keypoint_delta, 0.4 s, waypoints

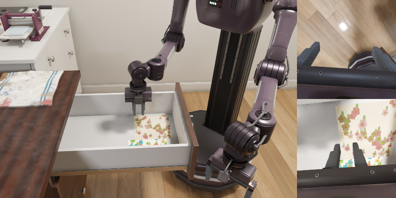R -39 695 870, 0 100 1, 100 0 6, 25. L 237 655 458, 0 100 0, -75 0 66, 110. Camera 1331, 0 58 81, 100 -1 0

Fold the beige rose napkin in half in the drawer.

R490574499500499499500499499 L500500500500500500500500500
